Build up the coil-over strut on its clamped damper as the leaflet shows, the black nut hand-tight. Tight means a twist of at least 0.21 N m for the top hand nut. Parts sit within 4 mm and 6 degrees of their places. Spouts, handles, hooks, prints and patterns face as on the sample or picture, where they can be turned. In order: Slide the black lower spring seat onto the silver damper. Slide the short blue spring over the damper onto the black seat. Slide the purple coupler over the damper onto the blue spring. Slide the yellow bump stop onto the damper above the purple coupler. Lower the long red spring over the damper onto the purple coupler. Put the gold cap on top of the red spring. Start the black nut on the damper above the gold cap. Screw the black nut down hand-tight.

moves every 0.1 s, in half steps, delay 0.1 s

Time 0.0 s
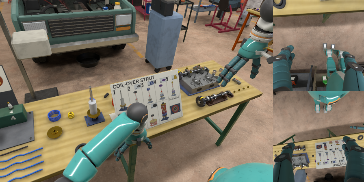C540 R596587377500600500406500467126t500425646i512574647m488574647e661565368 L506667348500600500594500533126t500575645i512426647m488426647e462625290

hold
B503501501
B512505503
B524509506
B536514509
B546518511
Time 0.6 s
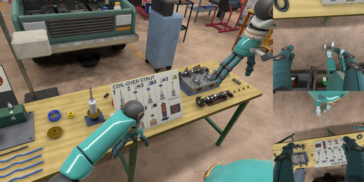C540 R591586382500600501406500466126t500425646i512574647m488574647e657565372 L501666352499600500594501534126t500575645i512426647m488426647e458625293

B553521513
B557522514
B558523515
B557523514
B554522513
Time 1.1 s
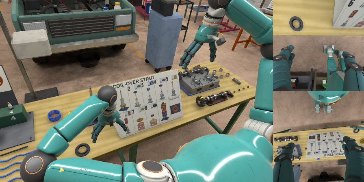C540 R564587406500600500408500461126t500425646i512574647m488574647e632565397 L476667371500600500592500539126t500575645i512426647m488426647e438625309

B548519512
B540516510
B530512508
B518507505
hold
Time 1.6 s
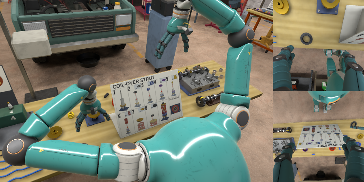C540 R543587422500600500409500458126t500425646i512574647m488574647e609565418 L456667384500600499590500543126t500575645i512426647m488426647e419625321

hold
hold
hold
hold
hold
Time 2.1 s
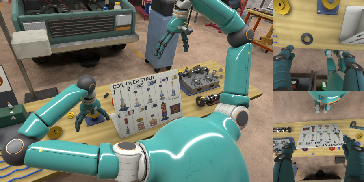C540 R543587422500600500409500458126t500425646i512574647m488574647e608565419 L457667383500600500590500543126t500575645i512426647m488426647e418625322

hold
Lt500499500i500501500m500501500
L498506500496496499500t500491500i500509500m500509500
L494514499492492497500t500488500i500512500m500512500
L490522497487486496500t500489500i500511500m500511500
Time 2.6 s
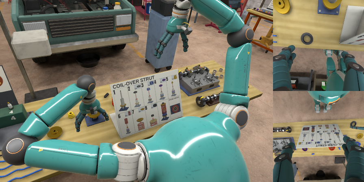C540 R543587422500600500409500458126t500425646i512574647m488574647e608565419 L456668384501600498590501544120t500569646i512432647m488432647e418625322

L486528498483482494500t500492500i500511500m500511500
L483536496479478493500t500494500i500511500m500511500
L481540496477476491500t500494500i500511500m500511500
L479540497476474489500t500494500i500511500m500511500
L481540496478474487500t500493500i500510500m500510500
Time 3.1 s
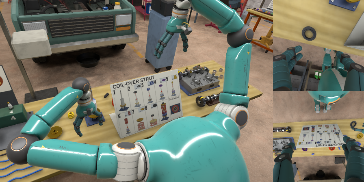C540 R543587422500600500409500458126t500425646i512574647m488574647e608565419 L452676382510598480580504560090t500557646i512449647m488449647e417630325

L481540494480474486500t500492500i500504500m500504500
L479540495480474486500t500492500i500504500m500504500
L479540497480476484500t500498500i500501500m500501500
L481542496480476483500i500504500m500504500
L481540494482474482500t500499500i500501500m500501500
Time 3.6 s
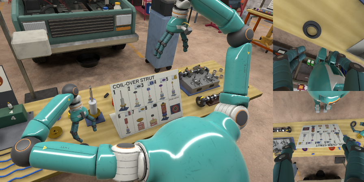C540 R543587422500600500409500458126t500425646i512574647m488574647e608565419 L447687381530589466564508577074t500548646i512457647m488457647e417636326

L481540494484474484500t500496500
L481536494486478484500t500495500
L483532496488482485500t500498500i500502500m500502500
L490522497492486489500t500494499i500506499m500506499
L494512499495492495500t500499500i500501500m500501500
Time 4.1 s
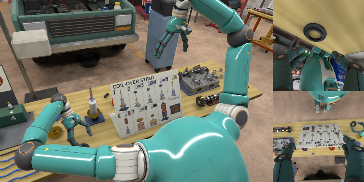C540 R543587422500600500409500458126t500425646i512574647m488574647e608565419 L443697379550578462548511587068t500544646i512459647m488459647e418643327

L496506499i500498500m500498500
Lt500501500
L500500500500500500500
hold
Lt500490500i500492500m500492500
Lt500491500
Lt500491500i500492500m500492500
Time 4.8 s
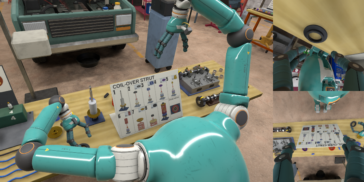C540 R543587422500600500409500458126t500425646i512574647m488574647e608565419 L443698379552577462546512588066t500538646i512455647m488455647e418644327

Lt500492500i500491499m500491499
Lt500493500
Lt500493500i500494500m500494500
Lt500493500i500496500m500496500
Lt500493499i500497500m500497500
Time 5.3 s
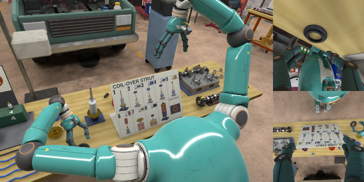C540 R543587422500600500409500458126t500425646i512574647m488574647e608565419 L443698379552577462546512588066t500527646i512444646m488444646e418644327

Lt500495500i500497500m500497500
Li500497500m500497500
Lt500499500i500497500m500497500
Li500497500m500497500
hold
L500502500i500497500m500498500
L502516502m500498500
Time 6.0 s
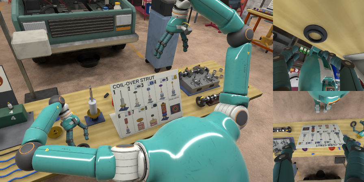C540 R543587422500600500409500458126t500425646i512574647m488574647e608565419 L443698379552577462546512588065t500521645i512438647m488438647e418644327

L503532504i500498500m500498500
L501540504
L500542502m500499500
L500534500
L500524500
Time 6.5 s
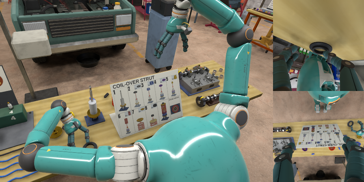C540 R543587422500600500409500458126t500425646i512574647m488574647e608565419 L443707379552577462546512588067t500520645i512436647m488436647e418648328

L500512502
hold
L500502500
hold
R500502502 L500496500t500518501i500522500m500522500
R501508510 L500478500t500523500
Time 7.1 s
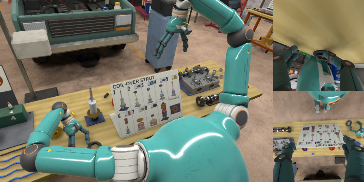C540 R543587422500600500409500458126t500425646i512574647m488574647e608565419 L443709380552577462546512588067t500520645i512436647m488436647e419650328

R503516520502498502500e507514519 L502458500500498500500
R507530537504496503500e514526532 L515452504500492498500
R509542555507494505500 L529458508500484498500
R511554571509492507500 L544476512500474500500
R512560579509492507500 L554492515500470500500
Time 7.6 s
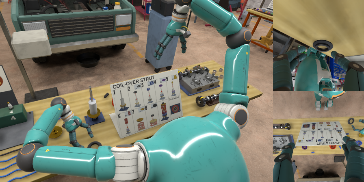C540 R544593430498600503411499455126t500425646i512574647m488574647e611570425 L446700381555576466541512591068t500543645i512458647m488458647e418645326

R511564581509492507500 L548498514500474498500
R511564583511492507500 L534498510500480498500
R513564583511492509500e537536521 L517500504
R513564583509492509500e537536517 L504500501500496500500
R513564581509492509500e531538518
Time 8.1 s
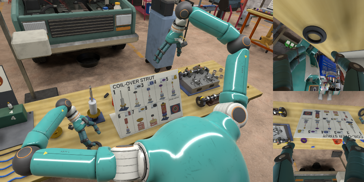C540 R548612455489599513415498447126t500425646i512574647m488574647e623583434 L457699384561576477521512597068t500543645i512458647m488458647e417644323

R511566583509492509500e529538518 Le500492500
R513564583509492509500
R513564583509492509500
R513566583509492509500
R511564583509492509500
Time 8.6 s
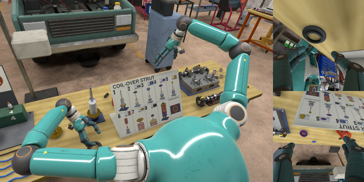C540 R551630477481596519420496441126t500425646i512574647m488574647e629593439 L457699384561576478521512597068t500543645i512458647m488458647e417643323

R513564581509492509500
R513564583509492509500
R513564583509492509500e506530511
R511564581509492509500
R511564581509492509500
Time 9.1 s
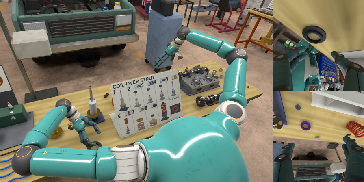C540 R554646498472593524425494434126t500425646i512574647m488574647e631601442 L457699384561576478521512597068t500543645i512458647m488458647e417643323

R513566581509492511500
R512572577508492511500
R511580567508492511500
R508590549509492511500e502548512
R506592533509492511500e507544507
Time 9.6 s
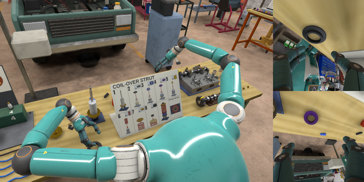C540 R557665519462588528431493428126t500425646i512574647m488574647e629614447 L457699384561576478521512597068t500543645i512458647m488458647e417643323

R504578518507494509500e509540505
R501558506505496505500e506530503 L500500500
R500532500e504516501
Re502504500
R500500498500500500500
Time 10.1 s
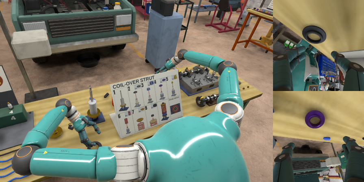C540 R558683524455584530435492424126t500425646i512574647m488574647e630623449 L457699384561576478521512597068t500543645i512458647m488458647e417643323

hold
Lt500491500i500492500m500492500
Lt500492501
Lt500492501i500492500m500492500
Lt500493500i500492499m500492499
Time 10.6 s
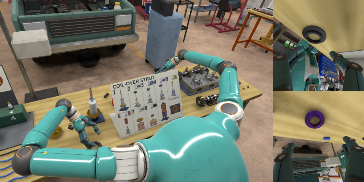C540 R558683523455584530435492424126t500425646i512574647m488574647e630623449 L457699384561576478521512597068t500537646i512453647m488453647e417643323

Lt500492500i500493500m500493500
Lt500492500
Lt500492500i500496500m500496500
Lt500492499i500496500m500496500
Li500496500m500496500
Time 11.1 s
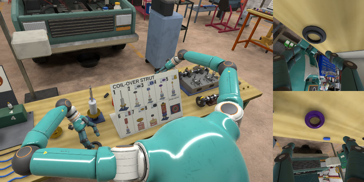C540 R558683523455584530435492424126t500425646i512574647m488574647e630623449 L457699384561576478521512597065t500525646i512443647m488443647e417643323

Li500497500m500497500
Lt500499500i500497500m500497500
Li500497500m500497500
Li500497500m500497500
L500502500i500497500m500497500
L500514500
L502530500500502500500i500499500m500499500
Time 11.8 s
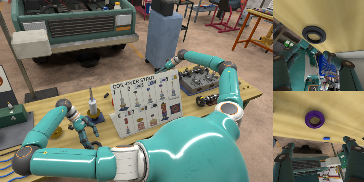C540 R558683523455584530435492424126t500425646i512574647m488574647e630623449 L457699384561576478521512597067t500521645i512436647m488436647e417643323

L502536500
L500536502
L500530502
L500522500
L500512498
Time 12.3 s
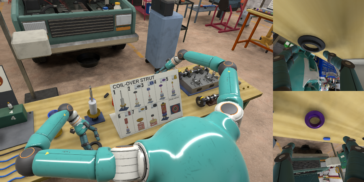C540 R558683523455584530435492424126t500425646i512574647m488574647e630623449 L457708384561576477522512597068t500521645i512436647m488436647e418648324

L500504500
hold
hold
Lt500496501i500504500
Lt500490498i500509502
Lt500490497i500509502
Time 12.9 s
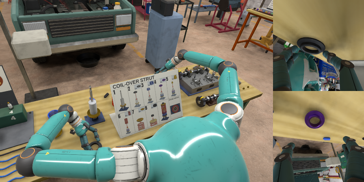C540 R558683523455584530435492424126t500425646i512574647m488574647e630623449 L457709384560576477522512597065t500519646i512438647m488436647e418648324

Lt500489496i500509501
Lt500490496i500509501
Lt500490496i500509501
hold
hold
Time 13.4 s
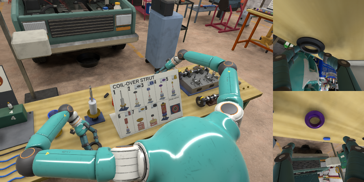C540 R558683523455584530435492424126t500425646i512574647m488574647e630623449 L457709384560576477522512597050t500507642i512443648m488436647e418648324

Lt500495498
Lt500497499
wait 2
L500490500
L500476500
L500462500t500497499
L500454498t500497499
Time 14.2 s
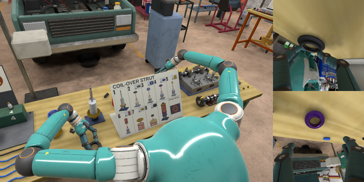C540 R558683523455584530435492424126t500425646i512574647m488574647e630623449 L457706384560576477522512597045t500504641i512449649m488436647e418647324

L500456498i500502500
L500464500
L500480500
hold
hold
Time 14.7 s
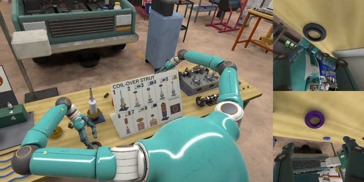C540 R558683523455584530435492424126t500425646i512574647m488574647e630623449 L457696384560577477522512597040t500501640i512452649m488436647e417642323

Lt500510504i500493499
Li500491499
Lt500509503i500491499
Lt500508502i500491499
Lt500508502i500492499
Lt500508501i500493499
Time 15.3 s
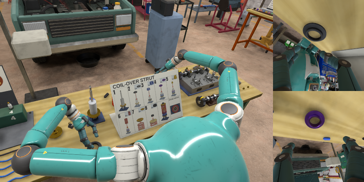C540 R558683523455584530435492424126t500425646i512574647m488574647e630623449 L457696384560576477522512597056t500512644i512442648m488436647e417642323

Li500496499
Lt500503500
hold
hold
L500518500500500502500
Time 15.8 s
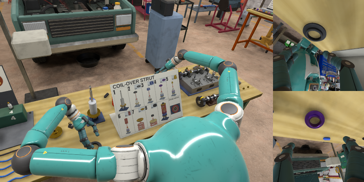C540 R558683523455584530435492424126t500425646i512574647m488574647e630623449 L457696384560576477522512597067t500520645i512436647m488436647e417642323

L500538500
L500548500
L498546500
L498538500
L500528500
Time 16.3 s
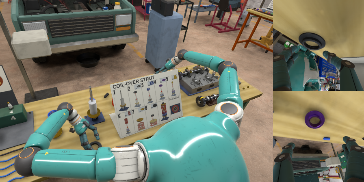C540 R558683523455584530435492424126t500425646i512574647m488574647e630623449 L457706384560577477522512597067t500520645i512436647m488436647e418647323

L500514500
L500506500
hold
L500500500
Lt500496501i500504500
Lt500497502i500509502
